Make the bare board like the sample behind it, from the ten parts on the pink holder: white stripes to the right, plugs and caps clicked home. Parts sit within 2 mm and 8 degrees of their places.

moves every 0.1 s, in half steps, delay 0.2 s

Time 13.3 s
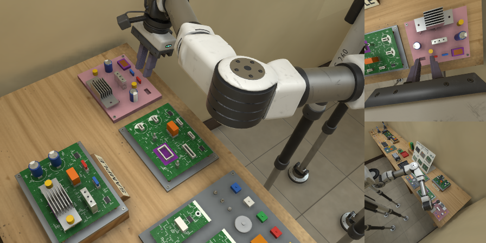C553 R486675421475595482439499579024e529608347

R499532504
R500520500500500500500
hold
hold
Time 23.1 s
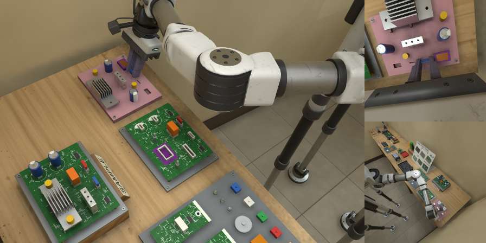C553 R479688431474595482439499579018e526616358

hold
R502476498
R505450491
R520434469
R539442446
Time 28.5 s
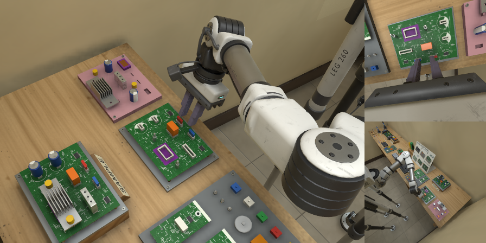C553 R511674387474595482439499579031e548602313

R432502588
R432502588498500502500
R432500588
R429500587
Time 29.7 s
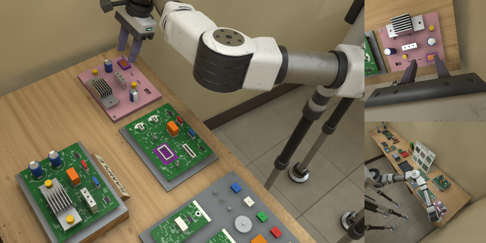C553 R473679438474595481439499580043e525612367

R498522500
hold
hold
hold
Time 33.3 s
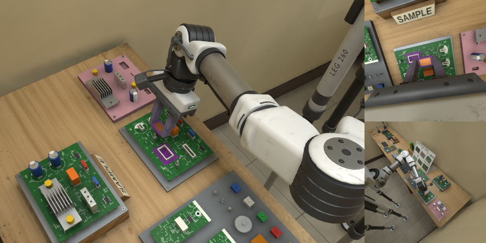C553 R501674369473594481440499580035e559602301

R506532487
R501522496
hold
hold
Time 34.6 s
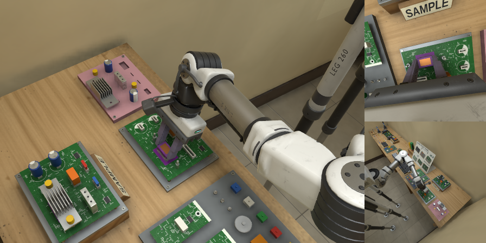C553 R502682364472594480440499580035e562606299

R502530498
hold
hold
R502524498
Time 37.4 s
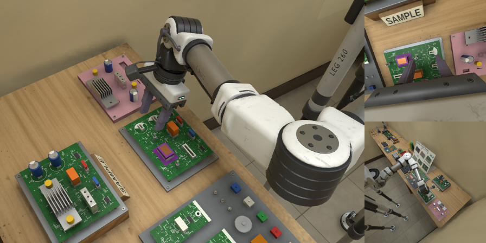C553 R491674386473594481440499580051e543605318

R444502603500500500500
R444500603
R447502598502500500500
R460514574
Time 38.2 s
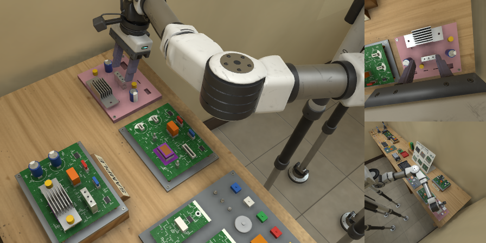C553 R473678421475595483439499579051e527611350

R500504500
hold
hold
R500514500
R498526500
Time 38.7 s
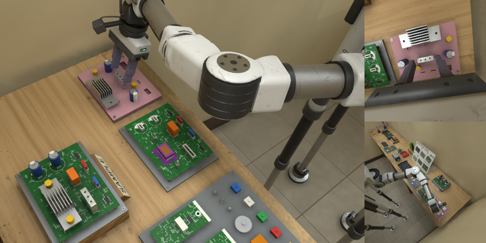C553 R472680421475595483439498580051e527612351

R498526500
R498516500
R500506500
hold
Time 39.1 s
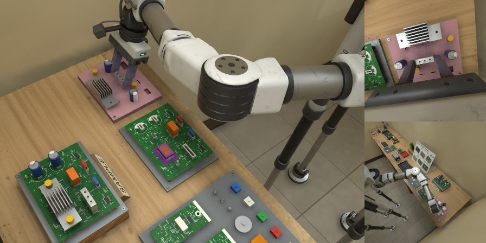C553 R472684421475595483439498580051e527614351

hold
R500500500498500500480
hold
R500502500
hold
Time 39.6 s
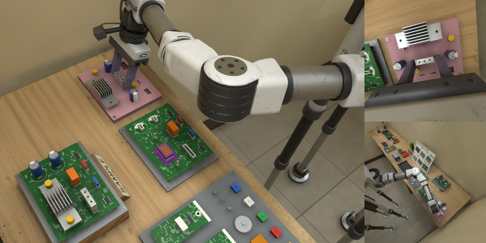C553 R472684422475595482439499580051e527614352

hold
hold
hold
hold
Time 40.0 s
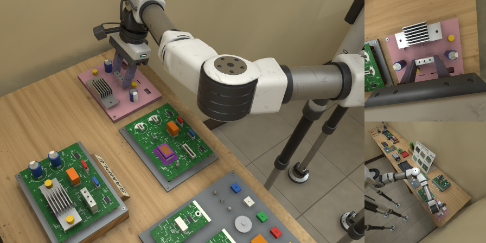C553 R472685421474595482439499580043e527614351

R502472498
R505442493
R522426473
R545434447
R562458425
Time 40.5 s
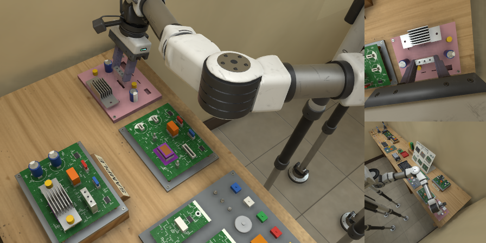C553 R475674418474595482440499580043e528609348

R573484413
R576498411
R576500409
R576500409
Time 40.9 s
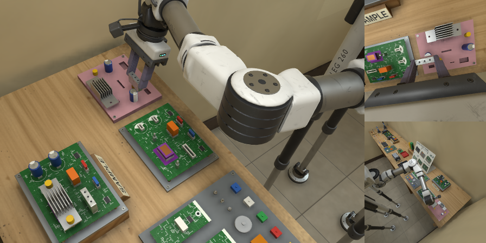C553 R487670403474595482440498580043e536603329

R578502408
R578500410
R576500411
R573504413
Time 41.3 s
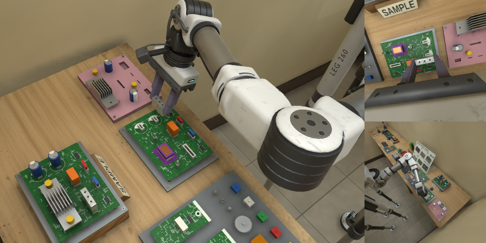C553 R503670384474595482440499580043e550601310

R568510422
R549524445
R528534468
R512534488
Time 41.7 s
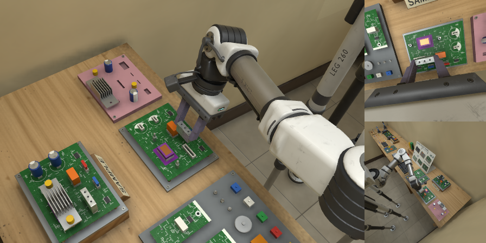C553 R516672368474595481440499580043e566600297

R503520495
R500508500
R498502500
hold
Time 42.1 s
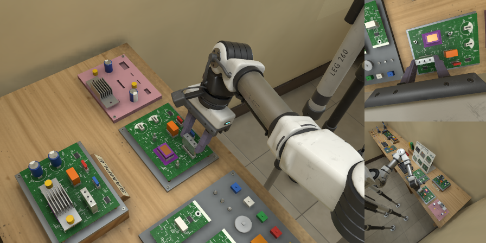C553 R517677366474595481440499580043e567603296

hold
R500502500
R500504500
R498508500
R500510500
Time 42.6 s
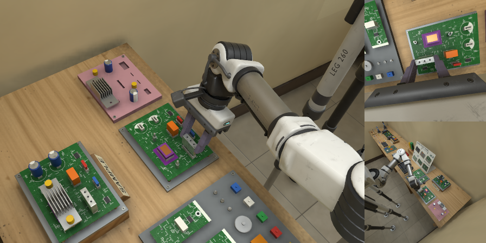C553 R517677366474595481440499580043e567603296

R500512500
R502516498500500498500
R502522498501500496500
R502528498
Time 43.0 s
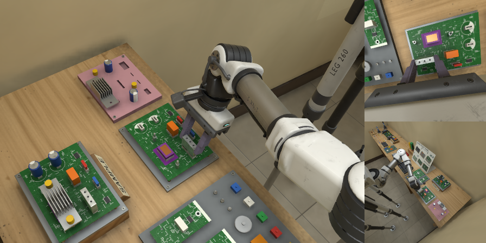C553 R517679366474595481440499580043e567604296

R502526498501498496500
hold
hold
R500514498
R500506500500500498500
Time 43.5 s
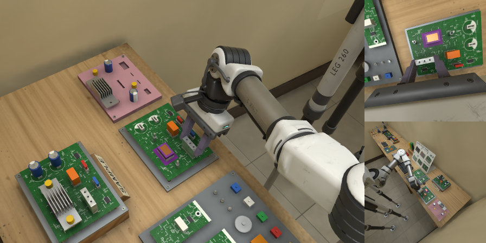C553 R517680366474595481439499579043e567604296

R500502500500500500500
R500498500
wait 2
R500498500500500500510
R500500500500500500508
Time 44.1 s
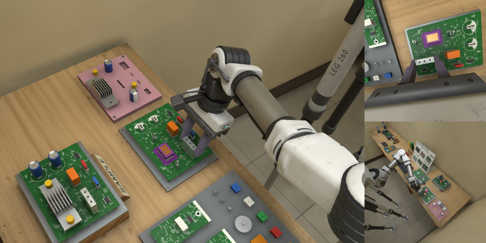C553 R517680366474595481439499579043e567604296

hold
hold
hold
hold
hold
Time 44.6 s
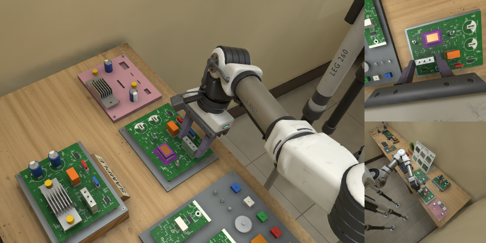C553 R517680366474595481439499579051e567604296

hold
R498474500
R491450505500500500506
R464452529
R433472554498500500500
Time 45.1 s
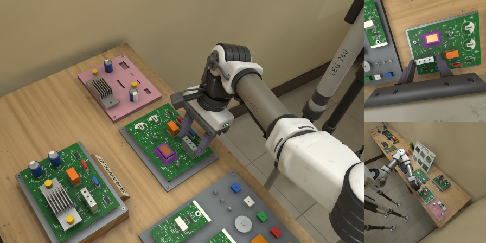C553 R516675367474595481439499579051e567602296

R415490569
R409498571
R409500571500500502500
R409500571
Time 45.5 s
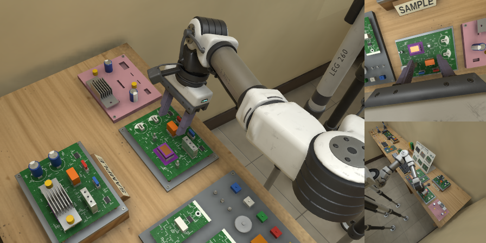C553 R499671381474595481439500579057e552601308

R409502571499502504500
R409502571
R409502573
R409502571500500502500
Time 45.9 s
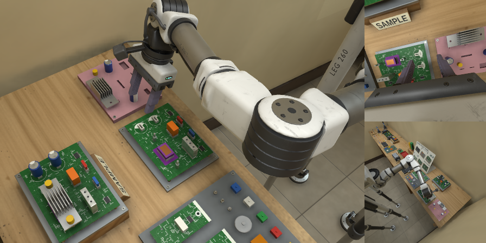C553 R483671394473594480440499580057e539603325

R413506569
R420510562
R444526544
R467536523
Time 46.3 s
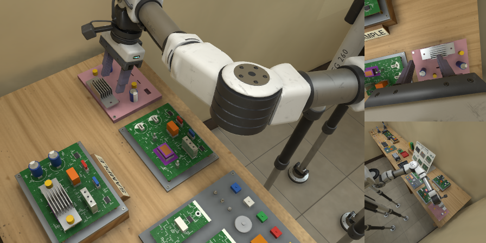C553 R464672410473594481439499580057e530607344

R487534506
R496520503
R500510500498500502500
hold
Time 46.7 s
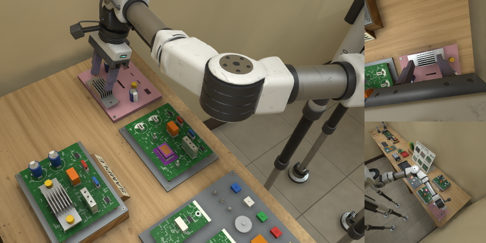C553 R461678412473594481440499580057e528611349

hold
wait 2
R500516498
R500532498
R502534500
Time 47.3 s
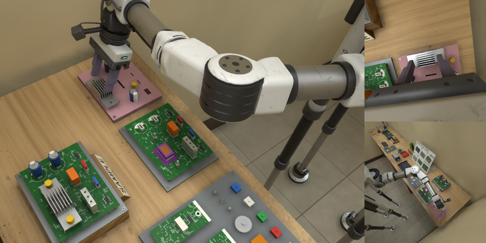C553 R461679412472594480440499580057e528611349

R502520502
hold
hold
R500500498500500500480
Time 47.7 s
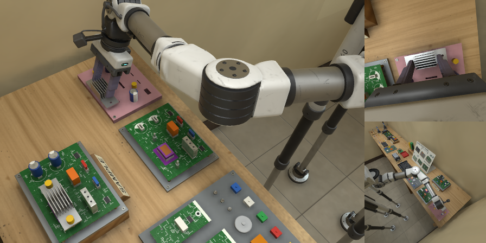C553 R461684412472594480440499580057e528614349

hold
R500502500
hold
hold
hold
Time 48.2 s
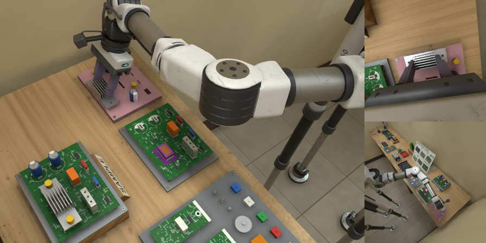C553 R461684412472594480440499580050e528614349

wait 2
R502474498
R507448491
R528434468
R553444444
R568466424
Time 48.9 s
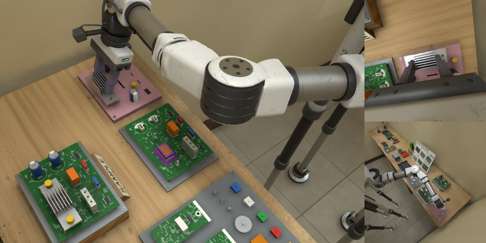C553 R464676409472594480440499580050e529609345

R575486419
R579500416
R579500414
R579500414
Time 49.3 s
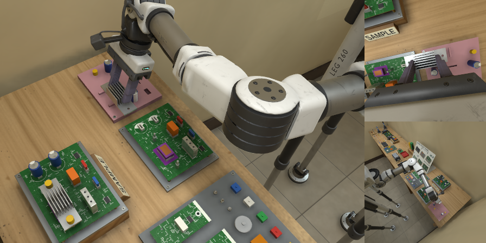C553 R478671393471594480440499580050e538603326

R579500416e569494416
R579500416
R575500419
R562502435
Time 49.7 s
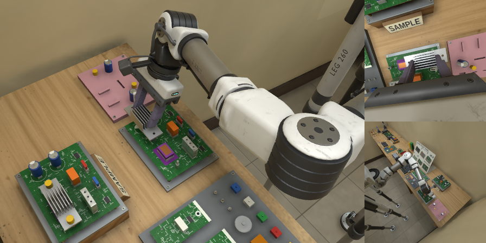C553 R494671376471594480440499580050e552602308

R544504453
R523510477
R509512491
hold
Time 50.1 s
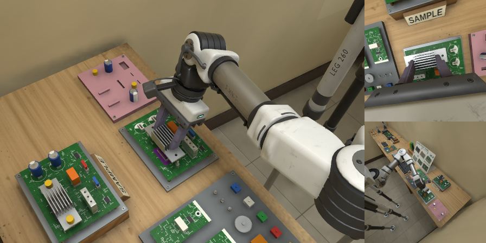C553 R503672365471594479440499580050e563601299

hold
hold
R500504500
R500508500
R500510500
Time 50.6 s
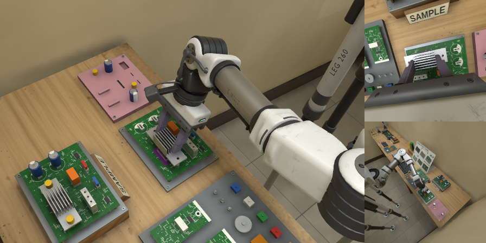C553 R503673365471594479440499580050e563601299

R500510500
R500514500
R500516502
R500516500
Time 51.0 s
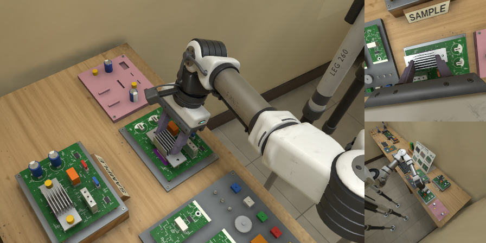C553 R503676365471594479440499580050e563603299

R500512500
hold
hold
R500502500500500498510
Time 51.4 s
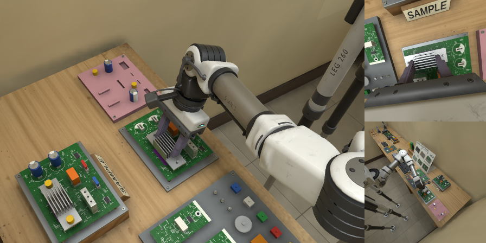C553 R503678365471593479440499580050e562604299

R500502500500500498507
hold
hold
hold
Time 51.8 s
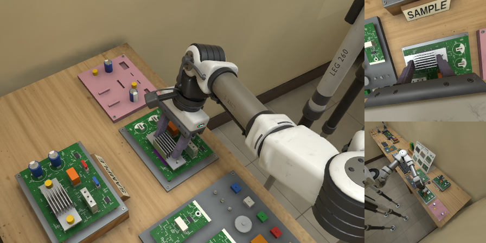C553 R503678365472594479440500580060e562604299

hold
hold
hold
R500472500
R497448505
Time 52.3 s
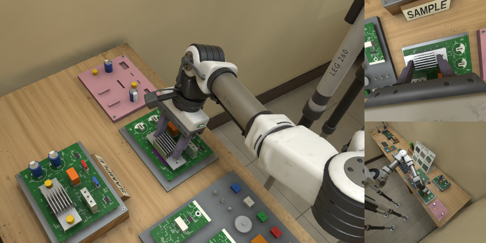C553 R503678365472594479440500580057e562604299

R480450533
R459470564500500500472
R444488589
R441496597
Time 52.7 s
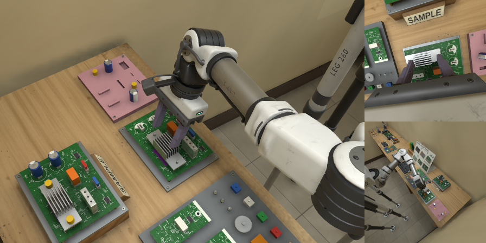C553 R500670371472594479440500580057e557600304

R441500599500500502500
R439500599
R439500599
R439500599
